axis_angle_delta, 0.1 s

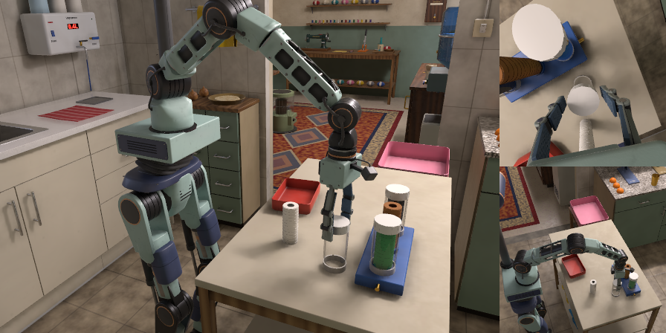R 599 -98 120, 0 -1 -100, -19 -98 1, 80. Base. Camera 829 -948 627, -45 81 -37, 88 48 -2

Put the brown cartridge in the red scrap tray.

position: 0.0 0.0 2.3
base: 0.0 0.0 0.0
